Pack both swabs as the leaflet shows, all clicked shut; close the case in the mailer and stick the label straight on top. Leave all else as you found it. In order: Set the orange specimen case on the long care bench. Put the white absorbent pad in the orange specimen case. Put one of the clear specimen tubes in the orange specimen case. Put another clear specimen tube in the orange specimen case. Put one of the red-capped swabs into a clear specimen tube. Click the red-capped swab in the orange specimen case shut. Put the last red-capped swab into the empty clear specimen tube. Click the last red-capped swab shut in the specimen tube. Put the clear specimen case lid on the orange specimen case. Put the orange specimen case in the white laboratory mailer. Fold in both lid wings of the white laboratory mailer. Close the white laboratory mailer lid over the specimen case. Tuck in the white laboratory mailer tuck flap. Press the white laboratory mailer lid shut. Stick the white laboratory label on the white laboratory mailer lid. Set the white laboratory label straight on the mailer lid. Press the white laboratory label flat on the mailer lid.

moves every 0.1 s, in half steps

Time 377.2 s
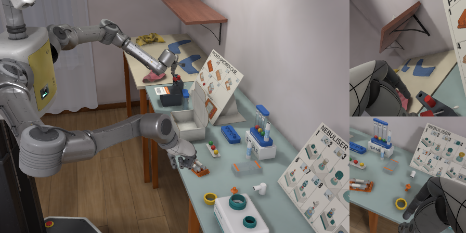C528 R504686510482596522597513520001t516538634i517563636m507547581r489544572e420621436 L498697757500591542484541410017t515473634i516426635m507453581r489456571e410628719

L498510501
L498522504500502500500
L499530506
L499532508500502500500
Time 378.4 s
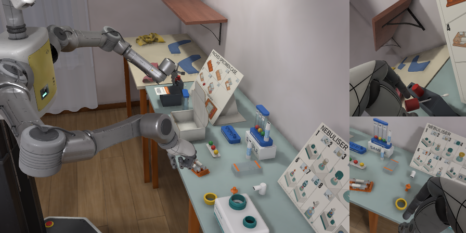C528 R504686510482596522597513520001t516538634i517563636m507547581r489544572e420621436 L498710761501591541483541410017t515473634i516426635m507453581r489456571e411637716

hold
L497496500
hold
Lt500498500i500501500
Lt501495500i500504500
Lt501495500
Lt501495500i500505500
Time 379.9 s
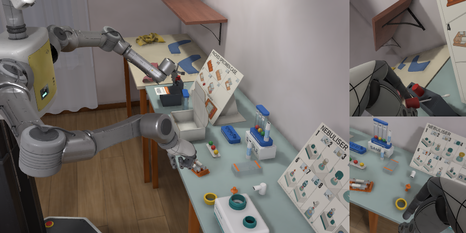C528 R504686510482596522597513520001t516538634i517563636m507547581r489544572e420621436 L498710761501591541483541410004t516465634i517435635m507453577r489456568e411637716

Lt502477492m500500497r500500497
Lt502478492i504521492m500500497r500500497
Lt502479492m500500497r500499497
Lt502478492m500500497r500499497
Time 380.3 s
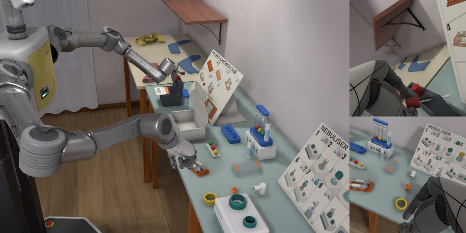C528 R504686510482596522597513520001t516538634i517563636m507547581r489544572e420621436 L498710761501591541483541410004t516464634i518435635m507453573r489456564e411637716

L499494498499500506500t502478492m500500497r500499497
L502492499499500513500t502478492m500500497r500499497e519494489
L506488498499500523500t502478492m500500497
L509484499498500531500t502478492m500499498r500499499
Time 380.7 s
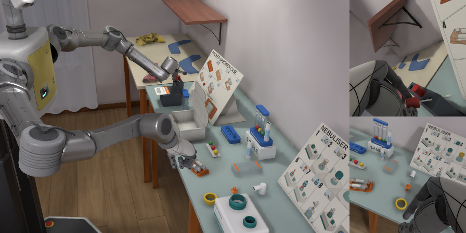C528 R504686510482596522597513520001t516538634i517563636m507547581r489544572e420621436 L498709761493591541479539410004t516464634i518435635m507453570r489455561e415636715

L512482499496500535500t502478492m500499498r500499499
L512480499495500538500t502478492m500499499
L513480498496500540500t502478492
L514480499498500538500t503478492
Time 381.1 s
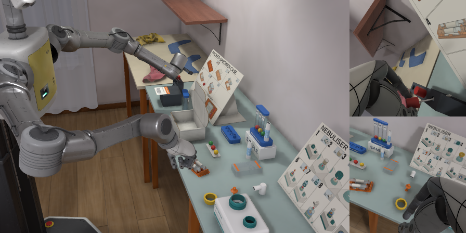C528 R504686510482596522597513520001t516538634i517563636m507547581r489544572e420621436 L500706761468587537470528409005t516464634i518435635m507452568r489454560e425636708

L514480499500500537500t503478492
L512478499497500534500t503478492
L506474498499502526500t503478492
L500474497500502517500t503478492
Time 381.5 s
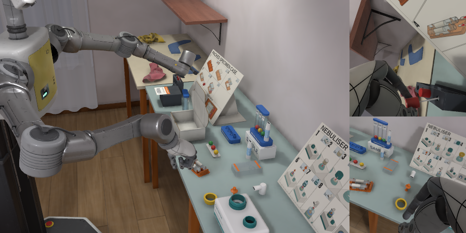C528 R505686509482596522597513520001t516538634i517563636m507547581r489544572e420621436 L503701761448577536464518408005t516464634i518435635m507452568r489454560e436638697

L493474497
L490474497
L487474499
L489474498
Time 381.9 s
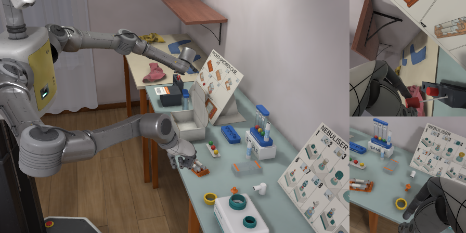C528 R504686510482596522597513520001t516538634i517563636m507547581r489544572e420621436 L501696761446576536463517409005t516464634i518435635m507452568r489454560e435635699

L489470498e498478511
L489464498
L484454499
L483448500498502497500
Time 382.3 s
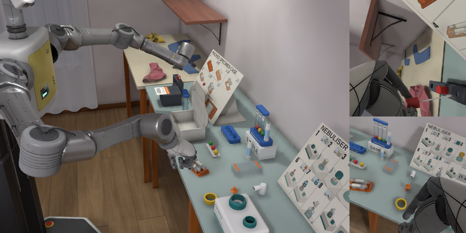C528 R504686509482596522597513520001t516538634i517563636m507547581r489544572e420620436 L499689761446576536463517409005t516464634i518435635m507452568r489454560e432629704

L484446504493504493500
L488448511486508488500
L493452517480514482500
L492456520476518478500
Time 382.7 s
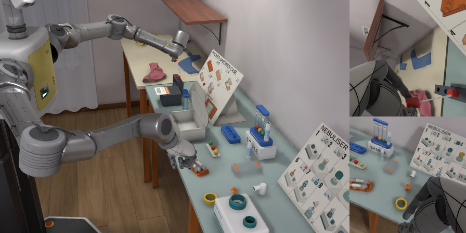C528 R504686510482596522597513520001t516538634i517563636m507547581r489544572e420620436 L498679764457585532457512410005t516464634i518435635m507452568r489454560e422621713

L494460512475518476500
L495466496476516478500
L496474464480512482500
R499500498 L496484429485510486500e467474516
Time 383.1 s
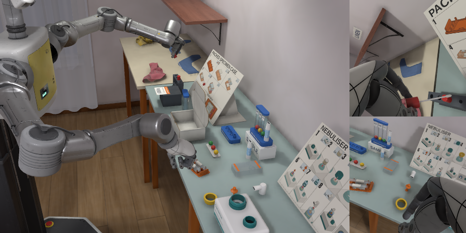C528 R504686510482596522597513520001t516538634i517563636m507547581r489544572e420621436 L498674760473594522449506414005t516464634i518435635m507452568r489454560e410613720

R505506506502498499500 L496492402487508489500e480480510
R513514518503496500500 L495496390489508491500e485484506
R523530535504492499500 L497498386489506491500
R533542550506488498500 L497500386489506491500
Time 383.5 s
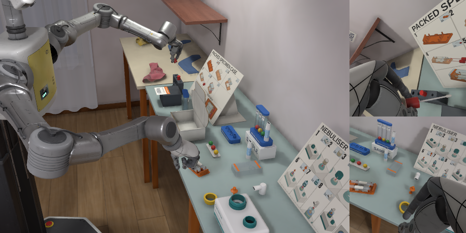C528 R508690515481595524596513524001t516538634i517563636m507547581r489544572e424624439 L498673737482597517445504417005t516464634i518435635m507452568r489454560e405609722

R542548561509486496500 L497498384489506491500
R545554566509484496500 L496498385487506492500
R544556567509484496500 L496498385488508494500
R546554568509486496500 L496498385490508493500
